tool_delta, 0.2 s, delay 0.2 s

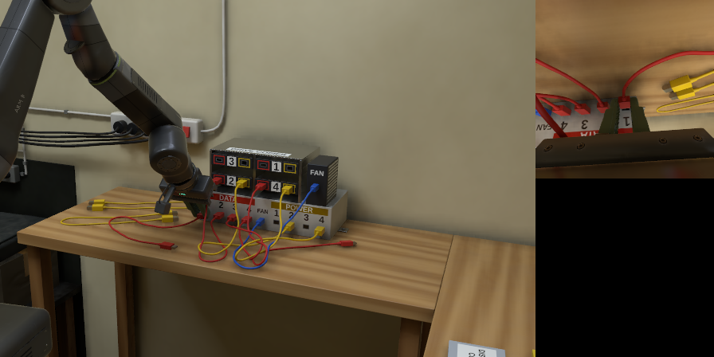R -142 459 1334, 23 77 59, -94 0 35, 16. Camera 494, 1 27 96, 100 -2 0

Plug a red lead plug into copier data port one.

R491500506500500500484
